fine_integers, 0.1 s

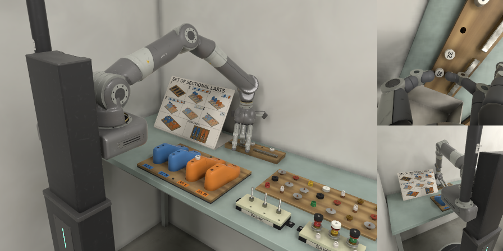R 725 -125 28, 0 0 -100, -89 -46 0, 22, tips 0 -24 157, 30 125 157, 0 21 160, -30 124 157. Base. Camera -545 -892 709, 69 61 -38, 66 -75 1
72542,-12528,2798,26826,-16348,-28,2190,0,-2415,15745,3034,12469,15679,0,2105,15968,-3034,12393,15729,0,0,0

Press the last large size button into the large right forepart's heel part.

72485,-12569,2713,26818,-16373,7,2191,0,-2343,15762,3034,12477,15670,0,2070,15957,-3034,12421,15704,-1,-1,2
